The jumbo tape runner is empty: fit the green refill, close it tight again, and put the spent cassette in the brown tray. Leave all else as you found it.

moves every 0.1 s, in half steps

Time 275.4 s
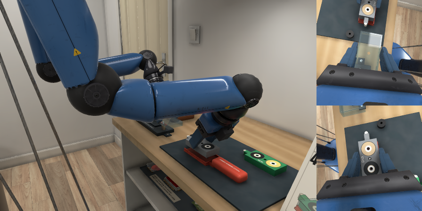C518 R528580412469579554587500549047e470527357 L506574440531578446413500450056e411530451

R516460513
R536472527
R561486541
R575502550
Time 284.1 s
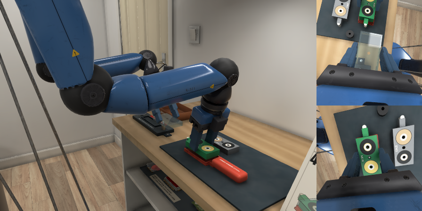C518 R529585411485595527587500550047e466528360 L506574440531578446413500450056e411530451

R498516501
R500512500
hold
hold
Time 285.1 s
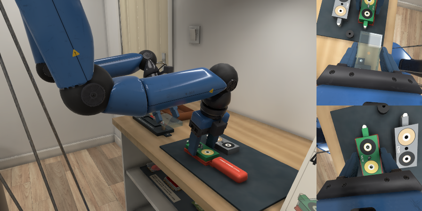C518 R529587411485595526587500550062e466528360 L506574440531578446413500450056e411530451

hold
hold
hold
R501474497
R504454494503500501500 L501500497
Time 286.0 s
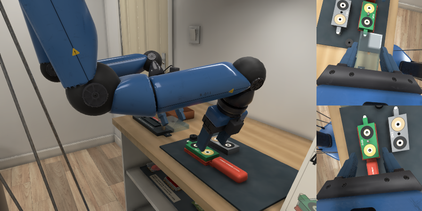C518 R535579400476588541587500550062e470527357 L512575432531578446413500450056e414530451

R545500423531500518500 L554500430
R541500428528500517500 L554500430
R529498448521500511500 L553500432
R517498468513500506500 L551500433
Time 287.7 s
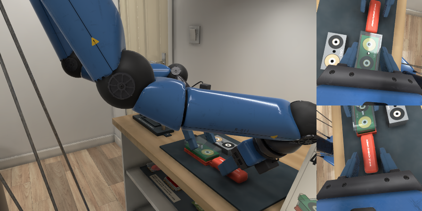C518 R544587385467574558587500549052e486521350 L531583408531578446413500451056e434526447

L498516501
L498508501
hold
hold
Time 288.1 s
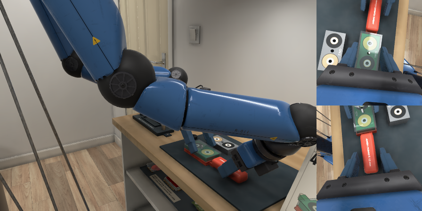C518 R543588385467575558587500549052e486521350 L530586408531578446413500451056e434526447

hold
R500500500500500500460 L500500500500500500514
R500500500500500500460
R500498500500500500460
hold
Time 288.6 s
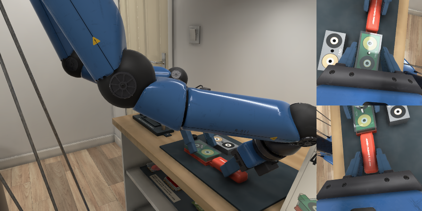C518 R543587385467575558587500549034e486521350 L530586408531578446413500451067e434526447

R500500500500500500463
R500500500
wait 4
L500480500
L499462503503500501472
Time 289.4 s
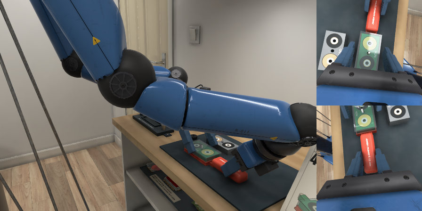C518 R543587385467575558587500549033e486521350 L530585408531578446413500451070e434526447

L498466518511500506500
L496480534520500512500
L494494552530500516500
L493504565538500522500
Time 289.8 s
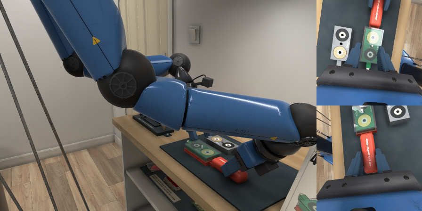C518 R543587385467575558587500549033e486521350 L529579415524587458413501451042e436525447

L492508569539500523500
L492510569539500523500
L494508567539500523500
L493504560536500520500
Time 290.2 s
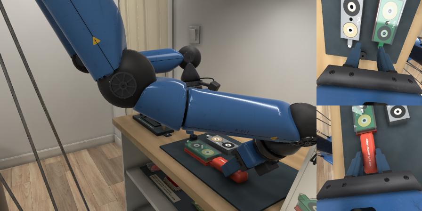C518 R544587385467575558587500549033e486521350 L528581430508599486413500451042e444522446

L494502545527500515500
L496502527516500509500
L498500511508500503500
hold
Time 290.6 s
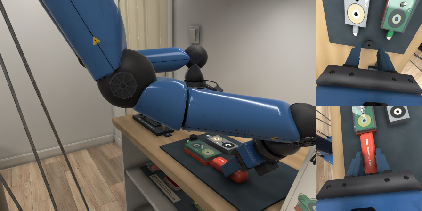C518 R544587385467575558587500549033e486521350 L527582437500600499413500451042e447520445

L500500500
hold
L500504500501500502493
L500524500
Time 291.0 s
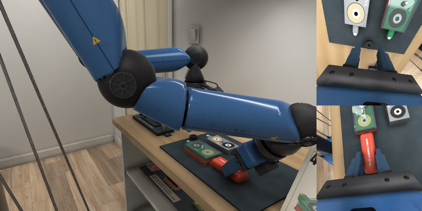C518 R544587385467575558587500549033e486521350 L527583437500600500413500451042e448519445

L498542501
L499540503
L501528502
L500514500
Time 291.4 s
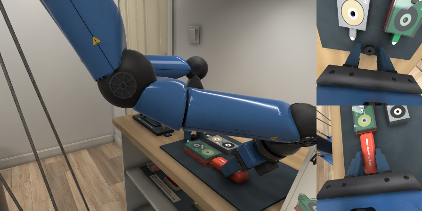C518 R544587385467575558587500549033e486521350 L527590438499600500413499451042e449519445

hold
hold
L497500499500500500464
hold
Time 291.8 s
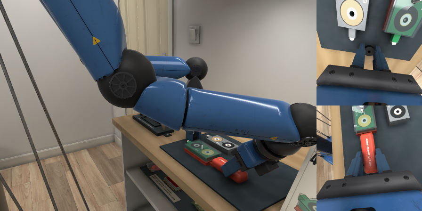C518 R544587385467575558587500549033e486521350 L527591437500600500413500451023e449519445

L500500500
hold
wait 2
L500474500500494500500
L500450496500486500500
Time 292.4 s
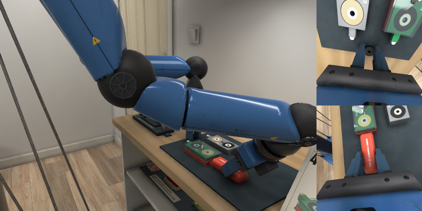C518 R543587385467575558587500549033e486521350 L527590437499600500413499450023e448519445

L502448478500476500500
L504458454501468502500
L507472424501460502500
L509488402500456500500
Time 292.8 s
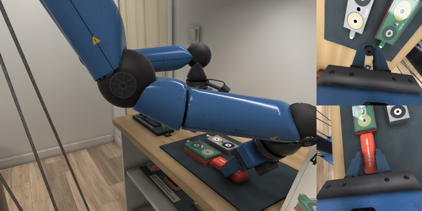C518 R543587385467575558587500549033e486521350 L528579427499600500428500430023e450518441

L507498403500456500500
L506502416500462500500
L504508449499478498500
L502512482
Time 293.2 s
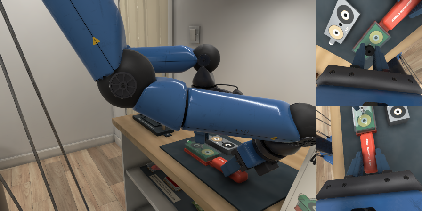C518 R543587385467575558587500549033e486521350 L529580410499600501449500414023e454515434

L500510500
hold
hold
L500498500500498500500
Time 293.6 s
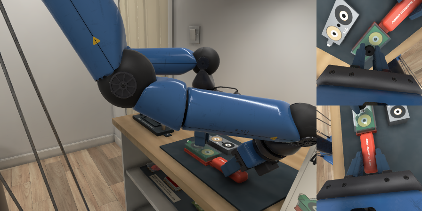C518 R544587385467575558587500549033e486521350 L529581410500600500449500414023e454515434

hold
hold
L500502500
L500506500
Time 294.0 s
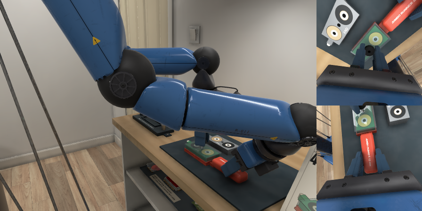C518 R544587385467575558587500549033e486521350 L529581410500600500450500413023e454515434

L500510500
L500512500
L500508500
hold
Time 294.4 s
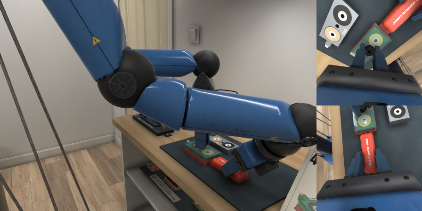C518 R544587385467575558587500549033e486521350 L529583410500600500450500413023e454514434

hold
L498502501500546500500
L498502501500594500500
L498502501500608500500
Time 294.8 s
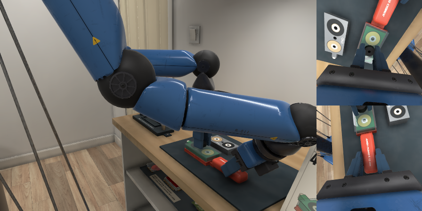C518 R544587385467575558587500549033e486521350 L529583410500600500423500436023e454514434

L498502501500608500500
L498502501500608500500
L498502501500610500500
L500502500500610500500
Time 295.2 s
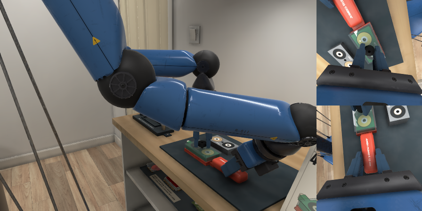C518 R544587385467575558587500549033e486521350 L529583410500600500403500525023e454514434

L500502500500608500500
L500502500500608500500
L500502500500608500500
L500502500498608501500
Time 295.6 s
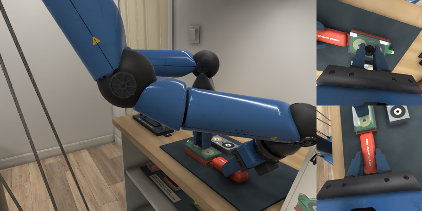C518 R544587385467575558587500549033e486521350 L529583410500600500453500588023e454514434

L500502500498608501500
L500502500500608500500
L500502500500610500500
L500502500500610500500
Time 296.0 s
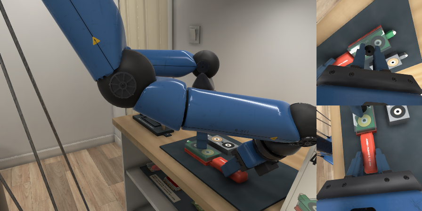C518 R543587385467575558587500549033e486521350 L529583410500600500534500594023e454515434

L500502500500608500500
L500502500500608500500
L500502500500608500500
L500500500500608500500
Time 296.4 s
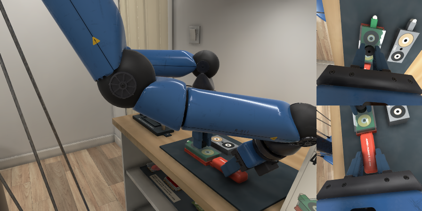C518 R543587385467575558587500549033e486521350 L529583410500600500588500548023e454515434

L500500500500608500500
L500500500500608500500
L500500500500608500500
L500500500500610500500
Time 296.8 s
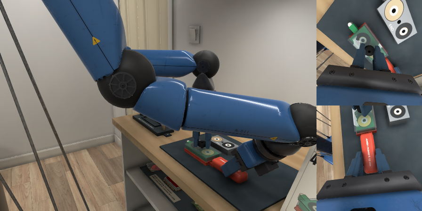C518 R543587385467575558587500549033e486521350 L529584410500600500594500467023e454515434

L500500500500610500500
L500500500500608500500
L498500501500608500500
L498500501500608500500
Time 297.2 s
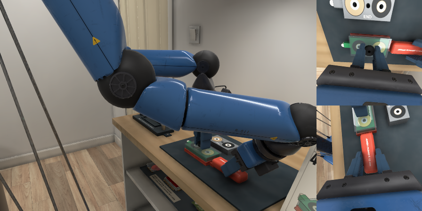C518 R543587385467575558587500549033e486521350 L529584410500600500529500404023e454515434

L498500501500600500511
L500500500500562500500
L500500500500522500500
hold
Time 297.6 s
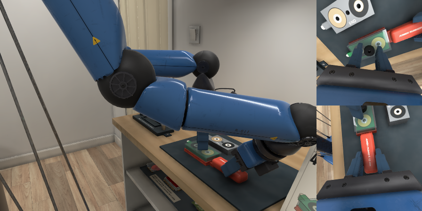C518 R543587385467575558587500549033e486521350 L529584410500600500490500400034e454515434

hold
hold
L498500501500454500500
L498500501501406502500
L500500500501392502500
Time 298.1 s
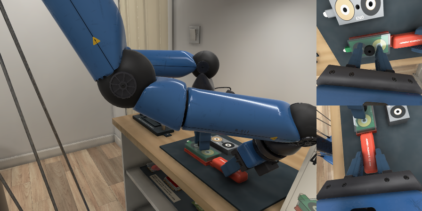C518 R543587385467575558587500549033e486521350 L529584410499600500526500403034e454514434

L502498499500392500500
L500500500502392499500
L498500501502392499500
L500500500500392500500
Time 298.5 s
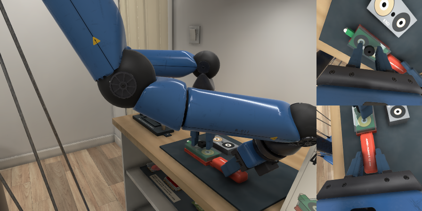C518 R544587385467575558587500549033e486521350 L529584410500600500589500454034e454514434

L500500500500392500500
L500498500500392500500
L500498500500392500500
L500500500500390500500
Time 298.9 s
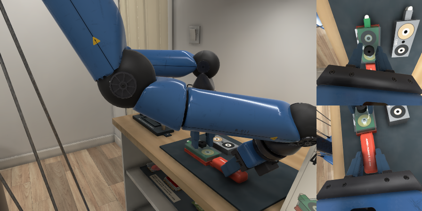C518 R544587385467575558587500549033e486521350 L529584410500600500594500535034e454514434

L500500500500392500500
L498500501500392500500
L498500501500392500500
L500500500501392502500
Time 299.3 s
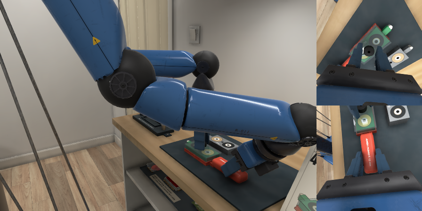C518 R544587385467575558587500549033e486521350 L529584410500600500546500589034e454515434

L502498499500392500500
L500498500500392500500
L497500499500392500500
L500500500500392500500
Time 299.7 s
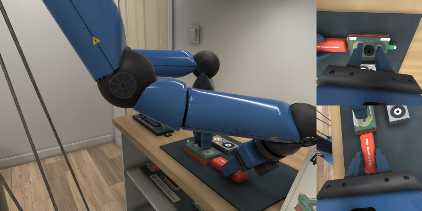C518 R544587385467575558587500549033e486521350 L529584410500600500456500590034e454514434

L500500500500392500500
L500500500500390500500
L500500500500392500500
L500500500500392500500
